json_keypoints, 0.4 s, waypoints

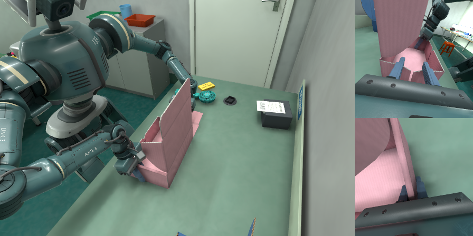R 372 -148 26, 34 1 -94, 5 -100 0, 14. L 379 113 87, 5 -98 -19, -100 -4 -1, 47. Base. Camera 700 -461 676, -35 66 -66, 90 42 -6
{"right": {"points": [331.3, -150.2, 138.6, 370.9, -131.2, 25.6, 372.5, -165.6, 25.6]}, "left": {"points": [373.6, 230.8, 109.8, 345.9, 111.5, 87.0, 412.4, 114.4, 87.9]}, "base": [0.0, 0.0, 0.000]}

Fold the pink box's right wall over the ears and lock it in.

{"right": {"points": [330.7, -151.5, 131.5, 372.5, -132.3, 19.4, 373.9, -166.5, 19.3]}, "left": {"points": [373.1, 231.3, 103.6, 344.4, 112.7, 78.0, 411.8, 115.7, 77.7]}, "base": [-0.4, 0.1, 0.000]}
